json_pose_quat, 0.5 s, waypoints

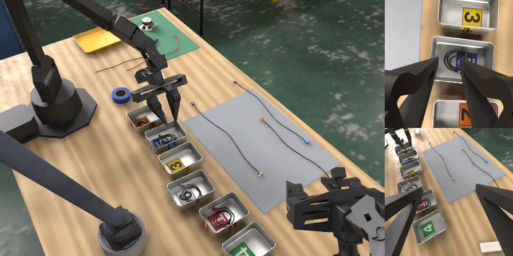R 281 -219 1069, 36 73 -59, 87 -48 -7, 66. L 267 191 914, -7 -51 -86, -99 11 2, 26. Camera -91 -359 1594, 42 53 -74, 78 -62 0
{"right": {"position": [0.281, -0.219, 1.069], "rotation": [0.258, -0.775, -0.439, -0.375], "gripper": 0.066}, "left": {"position": [0.267, 0.191, 0.914], "rotation": [0.205, 0.646, -0.715, 0.173], "gripper": 0.026}}

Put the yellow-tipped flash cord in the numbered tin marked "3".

{"left": {"position": [0.267, 0.181, 0.868], "rotation": [0.143, 0.658, -0.728, 0.125]}}
